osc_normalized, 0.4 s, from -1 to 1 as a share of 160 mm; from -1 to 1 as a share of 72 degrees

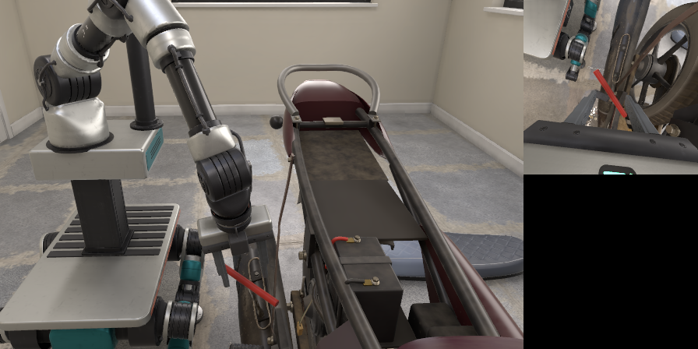R 332 407 608, -27 10 -96, -15 98 15, 68. Camera 988 416 1145, -90 3 -43, 4 100 0

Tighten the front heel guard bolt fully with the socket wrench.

[-0.040, 0.037, -0.187, 0.000, 0.000, 0.000, -0.06]
